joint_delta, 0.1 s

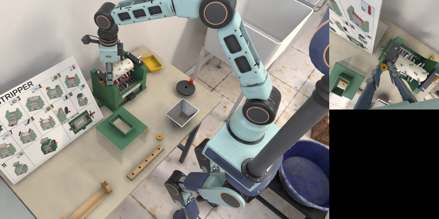R joints -13 37 12 81 -7 63 -21, 561 197 949, -1 1 -100, 73 -69 -1, 24. Torso joints 319. Base. Camera -7 683 1749, 31 -52 -80, -75 -64 13

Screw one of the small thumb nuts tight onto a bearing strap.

R462497441501541495737490 B500500500
